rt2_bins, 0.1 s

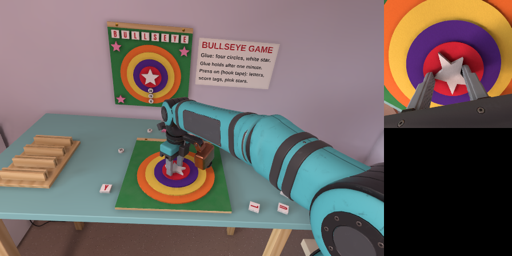R 466 367 46, 0 0 -100, 94 -34 0, 47. Camera -145 188 600, 84 18 -52, 25 -96 8

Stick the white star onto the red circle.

0 128 128 128 128 128 128 151
